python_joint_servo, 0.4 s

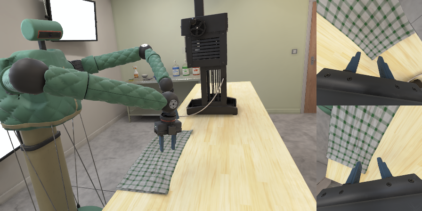R joints 99 40 -117 86 -79 75 -84, 868 -284 1072, -10 -4 -99, 80 59 -10, 44. L joints 102 34 -119 101 82 -63 95, 831 133 1078, 21 4 -98, -44 90 -6, 47. Torso joints 861. Camera 1092 -1110 1499, -28 93 -26, 96 26 -10
right.servo_j([1.724, 0.700, -2.041, 1.496, -1.382, 1.303, -1.468])
right.gripper.move(0.044)
left.servo_j([1.779, 0.591, -2.083, 1.757, 1.438, -1.100, 1.662])
left.gripper.move(0.047)
torso.move(0.861)

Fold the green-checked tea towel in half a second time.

right.servo_j([1.706, 0.655, -2.003, 1.593, -1.472, 1.221, -1.755])
left.servo_j([1.831, 0.564, -2.150, 1.976, 1.148, -1.059, 1.454])
left.gripper.move(0.050)
